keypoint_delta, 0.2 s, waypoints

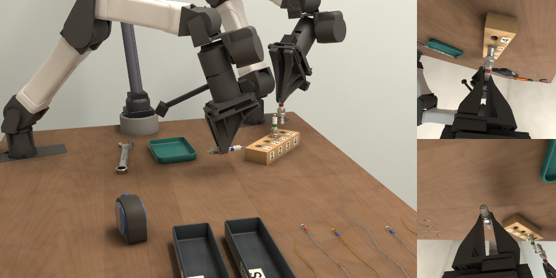R 17 370 1041, 30 95 -5, -23 12 97, 18. L 161 318 1225, -49 60 -64, 79 -1 -61, 10. Camera 1234, -1 32 95, 100 3 0

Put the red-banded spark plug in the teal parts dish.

R432469507546478516554476498 L452491478505538538518532523
